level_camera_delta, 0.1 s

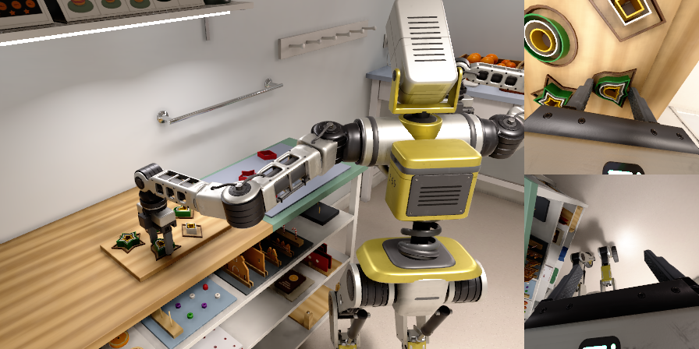R 594 521 1258, 0 100 0, 100 0 3, 110. L -296 688 909, 0 100 1, 73 0 -68, 63. Base. Camera 722, -1 47 88, 100 3 0

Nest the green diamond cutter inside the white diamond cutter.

L500494500500500500506 B500500500
